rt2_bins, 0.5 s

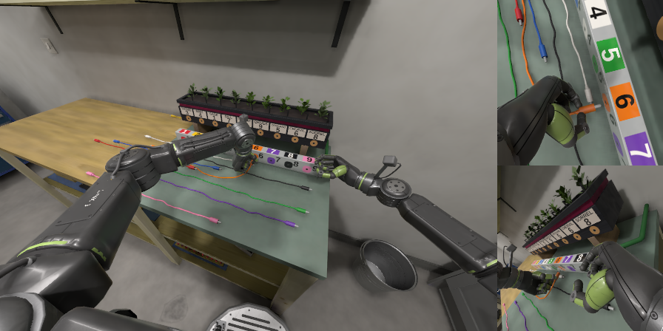R 565 -123 110, -3 98 -21, 100 3 -1, 8, tips 17 30 106, 18 64 107, 6 44 74, -10 40 66, -22 39 60. L 616 103 30, 37 -54 -76, -5 -82 57, 2, tips 18 -34 107, 19 -57 108, 6 -45 63, -10 -43 56, -22 -42 51. Base. Camera 105 15 504, 72 15 -68, 20 -98 0

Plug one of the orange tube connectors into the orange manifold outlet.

0 128 128 128 128 128 128 232 128 128 128 128 128 128 128 128 128 128 128 128 128 128 128 129 129 128 128 128 128 255 127 128 127 128 128 128 128 128 128 128 128 128 128 128 128 128 128 128
